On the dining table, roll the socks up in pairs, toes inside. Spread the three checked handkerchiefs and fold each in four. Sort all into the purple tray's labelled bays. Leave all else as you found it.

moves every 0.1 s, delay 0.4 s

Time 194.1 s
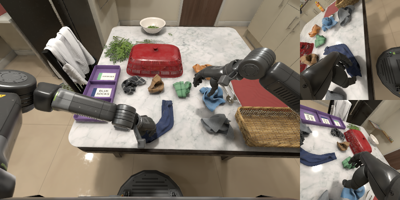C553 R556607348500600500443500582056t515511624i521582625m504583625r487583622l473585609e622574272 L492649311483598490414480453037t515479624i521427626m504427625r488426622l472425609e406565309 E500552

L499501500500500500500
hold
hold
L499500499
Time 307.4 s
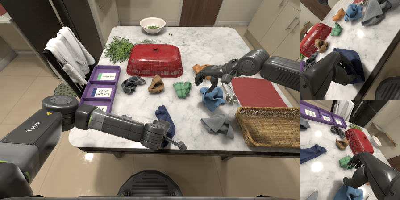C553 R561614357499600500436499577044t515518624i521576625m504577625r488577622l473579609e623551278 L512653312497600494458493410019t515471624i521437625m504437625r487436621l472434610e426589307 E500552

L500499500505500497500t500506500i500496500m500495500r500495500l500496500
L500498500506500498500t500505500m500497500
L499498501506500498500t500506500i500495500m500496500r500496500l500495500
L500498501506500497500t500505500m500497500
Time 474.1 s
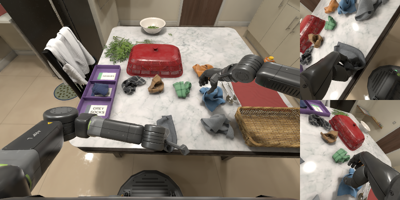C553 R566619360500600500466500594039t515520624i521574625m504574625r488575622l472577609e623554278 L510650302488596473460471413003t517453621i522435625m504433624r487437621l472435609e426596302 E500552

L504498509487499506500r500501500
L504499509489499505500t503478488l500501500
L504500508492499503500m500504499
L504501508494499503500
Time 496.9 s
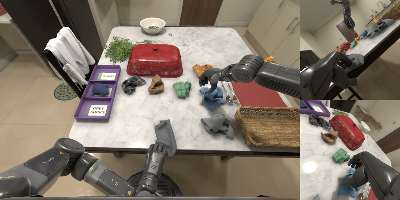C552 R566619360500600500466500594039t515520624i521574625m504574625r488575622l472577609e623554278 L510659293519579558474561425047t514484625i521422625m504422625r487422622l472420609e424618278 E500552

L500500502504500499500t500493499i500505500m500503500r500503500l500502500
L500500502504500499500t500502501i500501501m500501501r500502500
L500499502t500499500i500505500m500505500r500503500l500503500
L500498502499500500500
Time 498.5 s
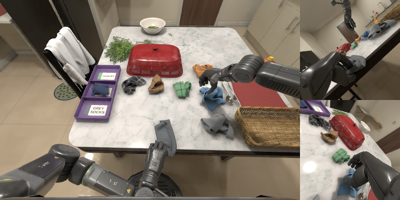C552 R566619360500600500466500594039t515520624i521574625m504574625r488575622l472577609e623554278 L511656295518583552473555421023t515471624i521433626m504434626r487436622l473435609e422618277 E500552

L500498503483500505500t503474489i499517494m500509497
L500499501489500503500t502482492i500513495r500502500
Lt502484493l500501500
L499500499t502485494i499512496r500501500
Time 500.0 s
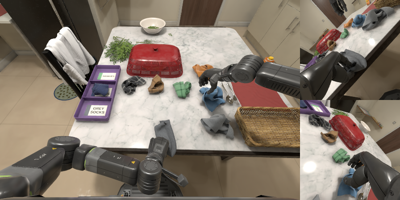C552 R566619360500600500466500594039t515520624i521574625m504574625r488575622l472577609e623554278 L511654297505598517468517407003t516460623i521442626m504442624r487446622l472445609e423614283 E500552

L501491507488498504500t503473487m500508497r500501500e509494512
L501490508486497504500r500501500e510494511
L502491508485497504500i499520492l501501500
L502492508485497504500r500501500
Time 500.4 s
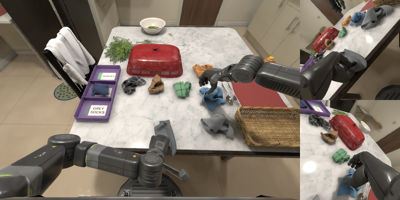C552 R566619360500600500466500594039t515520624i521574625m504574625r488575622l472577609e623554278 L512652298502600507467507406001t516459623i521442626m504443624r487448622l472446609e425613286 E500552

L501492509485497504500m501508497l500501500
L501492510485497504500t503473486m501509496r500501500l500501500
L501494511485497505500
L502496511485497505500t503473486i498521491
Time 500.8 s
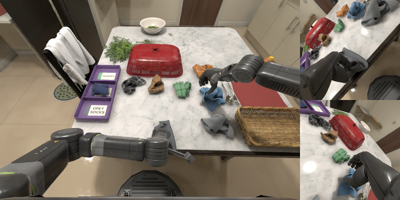C553 R566619360500600500466500594039t515520624i521574625m504574625r488575622l472577609e623554278 L512649300497599489471488405001t516459623i521442626m504444625r487449622l472447609e428611289 E500552

L502498512484496504500e513491510
L501499513484494503500e510487513
L501500515485493502500e508484516
L501501515485492502500r500501500e508484516
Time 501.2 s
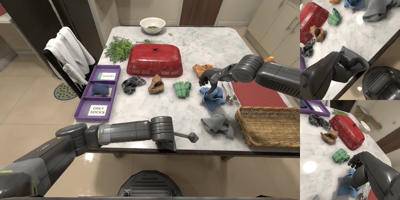C553 R566619360500600500466500594039t515520624i521574625m504574625r488575622l472577609e623554278 L513647304491593465477463410000t516459623i522443626m505444625r487450622l473448609e434608293 E500552

L500501515487491502500e508486513
L499500514490491501500
L499501512494492500500
L498503510496492500500
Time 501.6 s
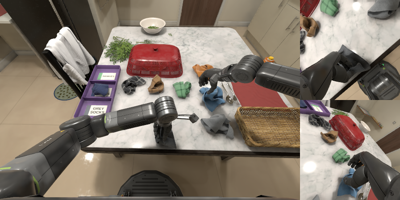C553 R566619360500600500466500594039t515520624i521574625m504574625r488575622l472577609e623554278 L514647309492582444487443419000t516459623i522443626m505444625r487450622l473448609e438602299 E500552

L498503509497492500500
L499503509499493500500
L499503507501494500500
L498503506503495501500
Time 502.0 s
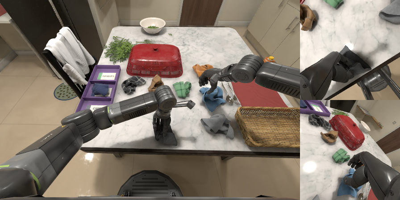C553 R566619360500600500466500594039t515520624i521574625m504574625r488575622l472577609e623554278 L514647313497576435496435424000t516459623i522443626m505444625r487451622l473448609e439600300 E500552

L497502504503496501500
L498501502
hold
hold
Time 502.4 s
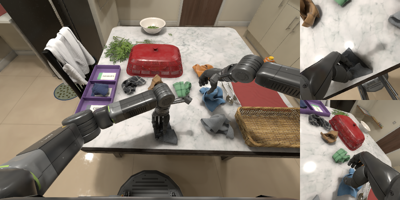C553 R566619360500600500466500594039t515520624i521574625m504574625r488575622l472577609e623554278 L514649317503575434504434425000t515459623i522443626m505444625r487451622l473448609e440601300 E500552

hold
L499499502500499499500
L498500504501499499500t504473487i498520492
L498500503507500500500t502479491i498516494m500507497r500498500l500499500
L499500500512500501500t500493498i498507497m500503499r500495500l500496500
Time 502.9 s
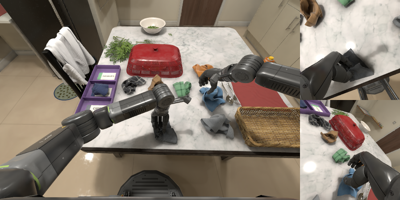C553 R566619360500600500466500594039t515520624i521574625m504574625r488575622l472577609e623554278 L514650318504576436506435424000t515459623i522443626m505444625r487451622l473448609e440601300 E500552

L500499498515500501500t499503501i498501499m499500500r500493500l500495500
L499500498516500501500t500505501i499500499m500499500r500493500l500494500
L499500498517500501500t500505501
L499500498517500501500t500505501i499498500m500498500r500497500l500496500
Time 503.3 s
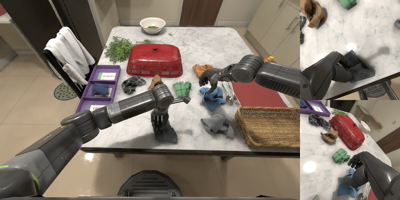C553 R566619360500600500466500594039t515520624i521574625m504574625r488575622l472577609e623554278 L514650320505582442507442419001t515459623i522443626m504444625r487449622l473446609e438601300 E500552

L500500498518500501500t500505500i500497500m500497500r500497500l500496500e497500500
L500500497519500502500t500502500
L499500497520500502500t500503500i500496500m500496500r500496500l500496500
L499500497519500502500t500501500
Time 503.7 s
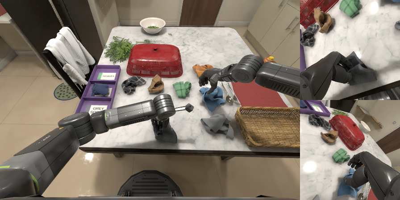C553 R566619360500600500466500594039t515520624i521574625m504574625r488575622l472577609e623554278 L514651320504592460507460409006t515464624i521443625m504443625r487442622l473441609e436602299 E500552

L499499498517499501500t500504500i500496500m500496500r500496500l500496500
L500498498514500501500t500503500i500498500m500498500r500498500l500498500
L500499498513500501500t500506500i500496500m500496500r500496500l500496500
L499499499513500501500t501504500i500498500m500498500r500498500l500498500
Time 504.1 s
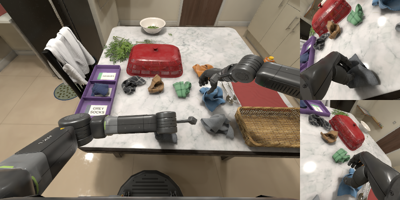C553 R566619360500600500466500594039t515520624i521574625m504574625r488575622l472577609e623554278 L514651321501599490508490401015t515468625i521438625m504438625r487437622l473436609e435603298 E500552

L499498499513500501500t501506499i500496500m500496500r500496500l500496500e505500500
L499498499513500501500i500498500m500498500r500498500l500498500
L499497498514500502500t500506500i500496500m500496500r500496500l500496500
L499497498515500502500t500505500i500496500m500496500r500497500l500496500
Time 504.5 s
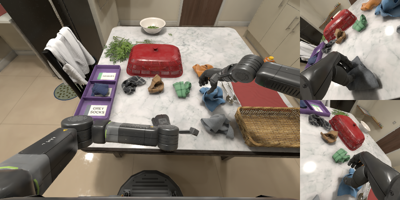C553 R566619360500600500466500594039t515520624i521574625m504574625r488575622l472577609e623554278 L514651321500600507508507401023t515473624i521435625m504435625r487434622l472432609e436604297 E500552

L500497497516500501500t500506500i500495500m500495500r500496500l500495500
L500497497516500501500i500497500m500497500l500497500e509501499
L499497498510500501500
Lt501502501
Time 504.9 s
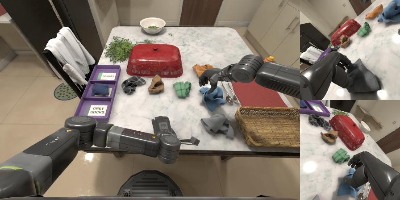C553 R566619360500600500466500594039t515520624i521574625m504574625r488575622l472577609e623554278 L514650321498596529508529405034t515479624i521430625m504430625r487430622l472427609e439605297 E500552

Lt501501501
Lt501500501
Lt500499501
L500497500498500499500t500499500
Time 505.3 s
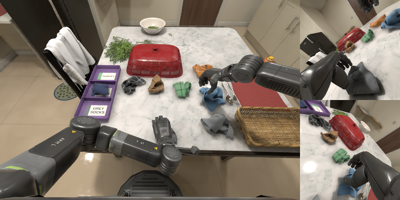C552 R566619360500600500466500594039t515520624i521574625m504574625r488575622l472577609e623554278 L514649322497590543507543410040t515482624i521427625m504427625r487427622l472425609e441605297 E500552

L500492500494500499500t500499500
L500489500491500499500r500499500
L500489500490500499500t500499500
L501491498489501499500
L501494496490504500500
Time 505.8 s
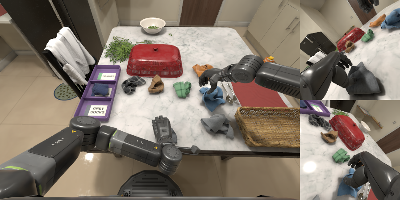C552 R566619360500600500466500594039t515520624i521574625m504574625r488575622l472577609e623554278 L514648321497592539508539408039t515481625i521427625m504427625r487427622l472425609e440604297 E500552

L501495493490506500500
L501496490490507500500
L502497487490507500500e495496504
L502498484490507500500
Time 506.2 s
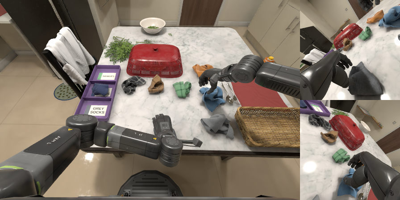C552 R566619360500600500466500594039t515520624i521574625m504574625r488575622l472577609e623554278 L515645321499596527507527404038t515480625i521427625m504427625r487426622l472425609e439603298 E500552

L503497481490507500500
L503498479490508500500
L502498482492506500500
hold
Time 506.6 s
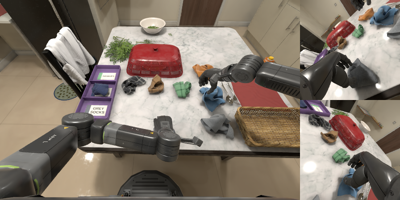C553 R566619360500600500466500594039t515520624i521574625m504574625r488575622l472577609e623554278 L516644315500599511496511401038t515480625i521427625m504427625r487426622l472425609e436602299 E500552

hold
hold
L499505500496502501500i500499500m500499500r500499500l500499500
L499509500491503501500t500501500i500498500m500498500l500498500
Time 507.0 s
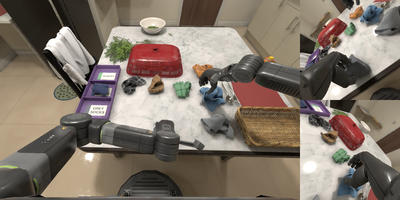C553 R566619360500600500466500594039t515520624i521574625m504574625r488575622l472577609e623554278 L517643308500600500488501401038t515480625i521427625m504427625r487426622l472425609e436602299 E500552

L499511500489503502500
L499510500489503502500t500502500i500498500m500498500r501498500l500498500
L499509500490503502500e499497502
L498508500490503501500t500502500i500498500m500498500r500498500l500498500
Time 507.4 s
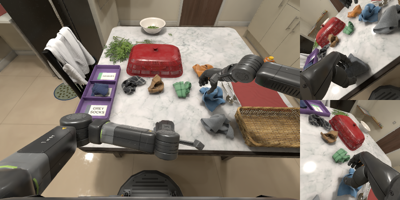C553 R566619360500600500466500594039t515520624i521574625m504574625r488575622l472577609e623554278 L517645308499600494486494401039t515480625i521426625m504426625r487425622l472424609e435602298 E500552

L498506500490503501500
L498505498491503501500
L498503496496503501500
L497502492503502500500
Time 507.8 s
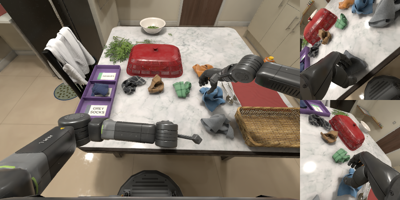C552 R566619360500600500466500594039t515520624i521574625m504574625r488575622l472577609e623554278 L517649308496598481482481403042t515482625i521424625m504424625r488424622l472422609e435602299 E500552

L496502489506502499500i500501500
L495503486507502498500
L495503486507501498500
L495503485507501498500
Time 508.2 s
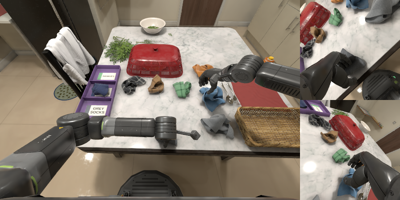C553 R566619360500600500466500594039t515520624i521574625m504574625r488575622l472577609e623554278 L516651307494596473479472406044t515483625i521423625m504424625r487423622l472421609e434602299 E500552

L495503484509501498500
L495503484511501497500
L494504483512501497500m500500501e497506494
L494504484512501497500e498506495
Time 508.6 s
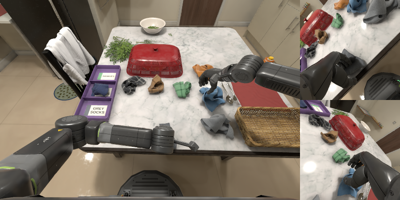C552 R566619360500600500466500594039t515520624i521574625m504574625r488575622l472577609e623554278 L515652302496599485476484404044t515483625i521424625m504423625r487423622l472421609e431604297 E500552

L495504487512501497500e499506494
L496505489512500497500t500501500i500499500r500499500e499507492
L497505492513500496500e500506493
L498505494514500496500m501500500r500499500l500499500e501507492
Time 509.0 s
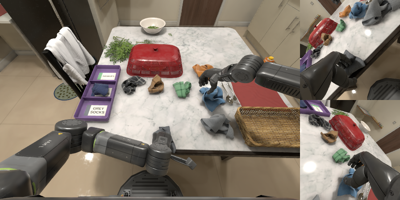C552 R566619360500600500466500594039t515520624i521574625m504574625r488575622l472577609e623554278 L513652297500600501474501403044t515483625i521424625m504423626r487423622l472421609e430606294 E500552

L499506496514500496500t500501500e499511487
L499506496514500496500t500501500i500499500m500500499r500499500l500498500e497515481
L498506496515500495500e495517478
L498506496514500496500e494516478
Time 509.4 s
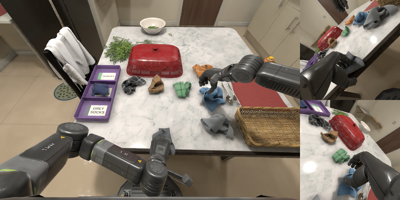C552 R566619360500600500466500594039t515520624i521574625m504574625r488575622l472577609e623554278 L512654295505598518474518405046t515484625i521422625m504422626r487422622l472421609e430608292 E500552

L499504498509500497500e496510486
hold
hold
Lm500502501
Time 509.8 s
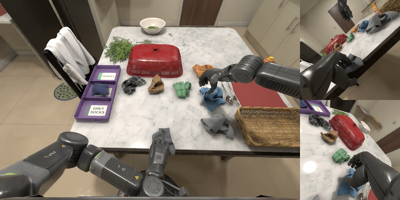C552 R566619360500600500466500594039t515520624i521574625m504574625r488575622l472577609e623554278 L512656295510592538476539411048t515484625i521421625m504421625r487421622l472419609e429613286 E500552

hold
Li500501500
Lm500502500
hold
hold
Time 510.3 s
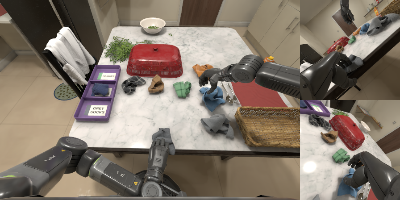C552 R566619360500600500466500594039t515520624i521574625m504574625r488575622l472577609e623554278 L512656295512590543476544413048t515484625i521421625m504421626r487421622l472419609e428616282 E500552

L499502499503500499500t500499500m500501500r500502500l500503500e499503495
L499503498507500498500t500494499i500503499m500502499r500505500l500506500e499506490
L499503497509500497500t500498500i500502500m500503500r500502500l500501500
L499503498509500497500t500495500i500503500m500502500r500504500l500503500
L500503498508500497500t501487498i500508500m500505500
L500502498508500497500t500497500i500505500r500503500l500503500e500506490
L500501499507501498500i500505500m500505500r500502500
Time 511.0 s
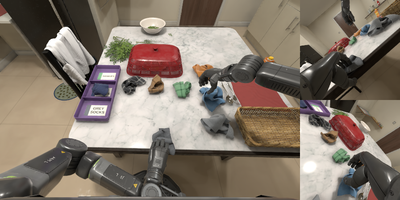C552 R566619360500600500466500594039t515520624i521574625m504574625r488575622l472577609e623554278 L512657295513587548477550416045t515481624i521422625m504421625r487424622l472423609e427618280 E500552

L499501499506501498500t499503501i500505500m500505500r500504500l500503500
L500500500505500498500m500505500e500503495
L500499501503500499500t500497500i500506500m500505500r500505500l500505500
L500498502497500501500t500497500i500506500m500506500
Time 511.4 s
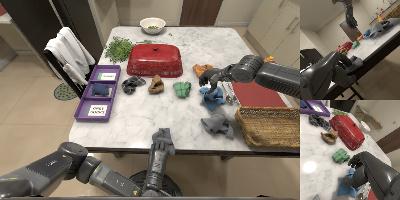C552 R566619360500600500466500594039t515520624i521574625m504574625r488575622l472577609e623554278 L513657295516580558479561423035t515475624i521425625m504423625r487427622l472425609e427619277 E500552

L500496502491500502500t500496500i500507500m500506500r500505500l501505500
L500495503487500503500t500496500m500506499
L500495503486500503500t500496500i500506499m500506499r500504500l500503500
L500495503485500504500t500497500m500506499l500502500
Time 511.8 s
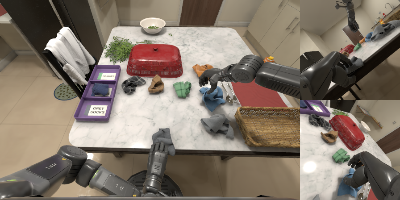C552 R566619360500600500466500594039t515520624i521574625m504574625r488575622l472577609e623554278 L513657295517576563480565427032t515475624i521429626m504427626r487431622l472429609e427620276 E500552

L500495502484500504500t500496500i500506499m500506500r500504500l500503500
L500496503483500504500
L500496503484500504500t500497500i500505500m500506500r500503500l500503500
L500496503485500504500t500494498i500503499m500503499r500504500l500504500
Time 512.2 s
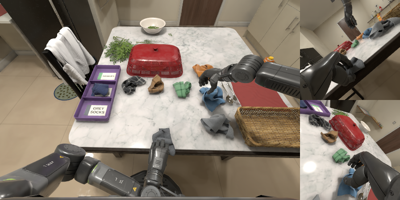C552 R566619360500600500466500594039t515520624i521574625m504574625r488575622l472577609e623554278 L513655296513586549477550417023t515471624i521434626m504432625r487435622l472434610e426618278 E500552

L501497503486500503500t501483494i499510497m500506498r500504500l500505500
L501498503487500503500t503473489i499515495m500508497r500504499e504495509
L500498503488500503500t503475489i499515495m500508497
L500498502492500502500t502481492i500512496m501506498
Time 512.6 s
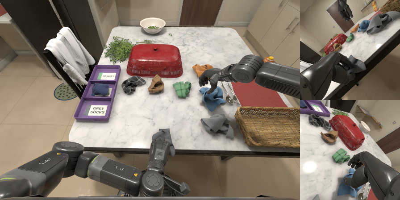C552 R566619360500600500466500594039t515520624i521574625m504574625r488575622l472577609e623554278 L513654297508595531475532409016t515468625i521438626m504436626r487439622l473436609e426617280 E500552

Lt502482492l500501500
L499500499t502484494i499511496r500501500
Lt501487495i499510497m500504499l500502500
Lt501489496i499509497r500501500
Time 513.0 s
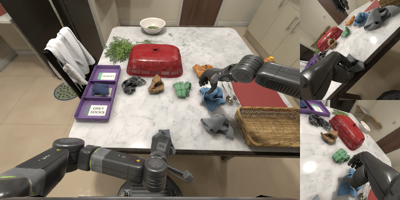C552 R566619360500600500466500594039t515520624i521574625m504574625r488575622l472577609e623554278 L513653298504599513474514404004t516459622i521440625m504440624r487443621l472441609e427615283 E500552

Lr500501500
hold
Lt501490496i500508497
Lt501492497i500507498m500503499
Lt500493498
Lt500493498i499506499m500502500
Lt500494498
Lr500501500
Lt500495499i500505499l500501500
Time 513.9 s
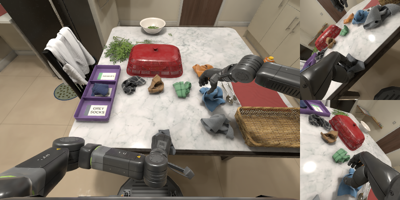C552 R566619360500600500466500594039t515520624i521574625m504574625r488575622l472577609e623554278 L514653298503599510474511404005t516461623i521441625m504440625r487445621l472443609e427615283 E500552

Lt500497500i500503499
Lt500498500m500501500r500501500
Lt500501500i500501499r500502500l500501500
hold
Lt500499500
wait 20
L499500500
Lt500495498i500504499m500501500
L499500501t501489496i500506498m500503499
L499499501t501483493i499510497m500505498
L499498501t503474489i499515495m500507498
L499497502499500500500t504470485i499517493m501508497
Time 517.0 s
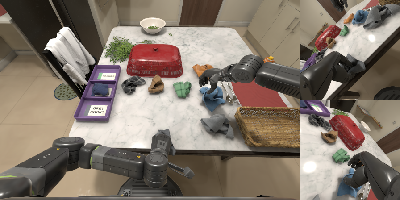C552 R566619360500600500466500594039t515520624i521574625m504574625r488575622l472577609e623554278 L514653298503599510474511404007t515463625i521442625m504441625r487447622l472445609e427615283 E500552

L500495504495499501500i499517493
L500493506490498502500i499518492m501508496l500501500
L500491508487497503500
L500489510487497503500r500501500
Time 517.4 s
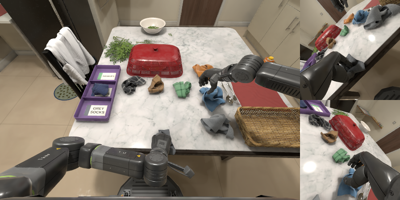C552 R566619360500600500466500594039t515520624i521574625m504574625r488575622l472577609e623554278 L514652299503599510474510404003t516460624i521442626m504442625r487447621l472445609e427615284 E500552

L501489510486496503500
L500491510485495503500i496517493m500508497
L500492511484495503500
L499493512484495503500e511493511
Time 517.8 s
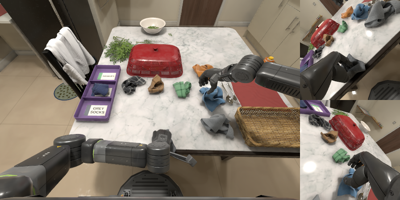C552 R566619360500600500466500594039t515520624i521574625m504574625r488575622l472577609e623554278 L514650301499600496477496403002t516460623i523443625m505442625r487447621l472446609e429614285 E500552

L499494512484495502500t504471486i500518493e509488515
L499496513484494502500e507485518
L499498515484493502500e506483518
L498499517484491501500t504470485i499519492m500509496r500501500l500501500e505483517
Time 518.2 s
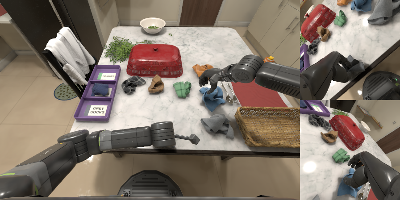C552 R566619360500600500466500594039t515520624i521574625m504574625r488575622l472577609e623554278 L514646304496597474484474405002t515460623i519442625m504443625r487448621l472446609e434613288 E500552

L497499518485490501500e503484515
L496500518486490500500e502484514
L496501516489491500500e500485513
L496501515492491499500e498486511
